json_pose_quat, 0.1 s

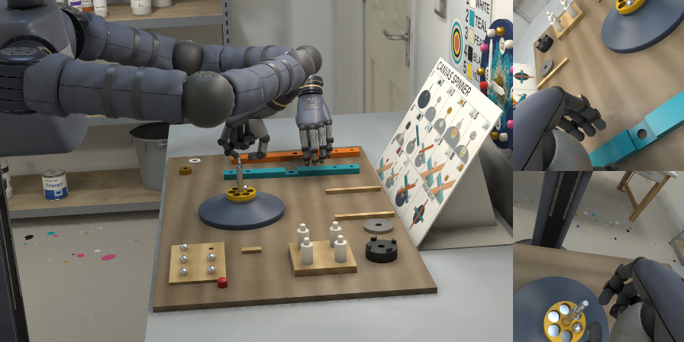R 454 -37 969, -8 -14 -99, -87 49 0, 11, tips 18 28 106, 17 65 108, 6 43 74, -10 40 66, -22 39 59. L 608 141 907, 4 0 -100, 4 100 0, 40, tips 15 -19 124, 21 -74 126, 4 -74 125, -12 -75 122, -27 -77 109. Base. Camera 408 -1687 1569, 4 93 -35, 100 -6 -4
{"right": {"position": [0.454, -0.037, 0.969], "rotation": [0.067, 0.502, -0.862, 0.040], "gripper": 0.011, "thumb": [0.018, 0.028, 0.106], "index": [0.017, 0.065, 0.108], "middle": [0.006, 0.043, 0.074], "ring": [-0.010, 0.040, 0.066], "little": [-0.022, 0.039, 0.059]}, "left": {"position": [0.608, 0.141, 0.907], "rotation": [0.020, 0.022, 1.000, 0.001], "gripper": 0.040, "thumb": [0.015, -0.019, 0.124], "index": [0.021, -0.074, 0.126], "middle": [0.004, -0.074, 0.125], "ring": [-0.012, -0.075, 0.122], "little": [-0.027, -0.077, 0.109]}, "base": [0.000, 0.000, 0.000]}

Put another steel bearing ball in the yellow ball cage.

{"right": {"position": [0.442, -0.056, 1.006], "rotation": [0.056, 0.502, -0.862, 0.032], "gripper": 0.014, "thumb": [0.018, 0.027, 0.107], "index": [0.017, 0.067, 0.108], "middle": [0.006, 0.044, 0.074], "little": [-0.021, 0.039, 0.059]}, "left": {"index": [0.021, -0.075, 0.126], "middle": [0.004, -0.075, 0.125]}}
